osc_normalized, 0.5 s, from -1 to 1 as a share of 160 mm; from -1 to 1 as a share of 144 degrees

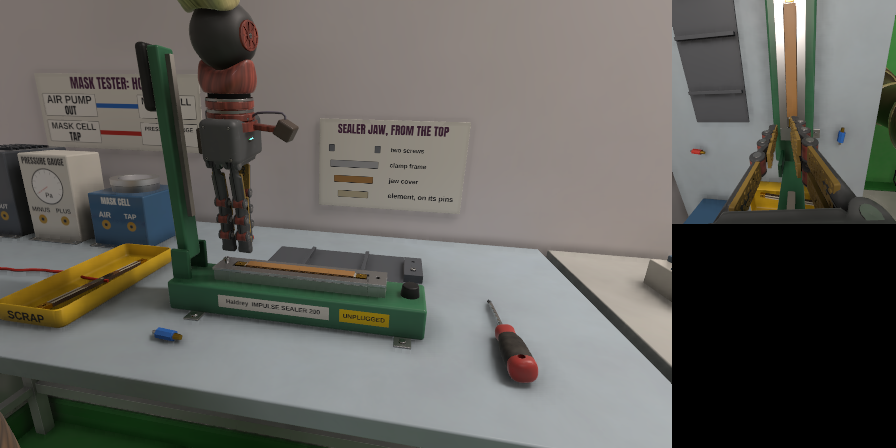R 509 -190 115, 11 -1 -99, -97 22 -11, 21. Base. Camera -34 -313 296, 96 -4 -29, -4 -100 3

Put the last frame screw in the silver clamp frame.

[0.192, -0.749, 0.135, -0.066, -0.089, -0.002, 0.66, 0.000, 0.000, 0.000]
